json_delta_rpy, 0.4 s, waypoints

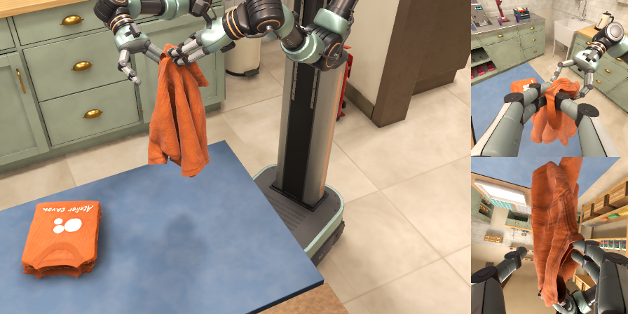R 595 -60 406, 29 87 -41, -95 22 -21, 70, tips 0 -44 146, 12 43 147, -12 43 147. L 606 44 517, 35 -75 -56, -91 -42 0, 0, tips 0 6 146, 12 -4 147, -12 -6 147. Base. Camera 1324 780 1162, -57 -45 -68, -63 78 1

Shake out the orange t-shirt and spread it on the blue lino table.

{"right": {"position": {"x": 0.0, "y": -0.1, "z": 0.3}, "thumb": {"thumb_x": 0.0, "thumb_y": 0.2, "thumb_z": 0.1}, "index": {"index_x": 0.0, "index_y": 0.1, "index_z": 0.2}, "middle": {"middle_x": 0.0, "middle_y": 0.5, "middle_z": 0.0}}, "left": {"position": {"x": -0.1, "y": -0.1, "z": -0.1}, "thumb": {"thumb_x": 0.0, "thumb_y": -30.4, "thumb_z": -19.8}, "index": {"index_x": 0.0, "index_y": 24.2, "index_z": -14.1}, "middle": {"middle_x": 0.0, "middle_y": 24.3, "middle_z": -13.8}}, "base": {"forward": 0.0, "left": -0.1, "turn_left": 0.0}}
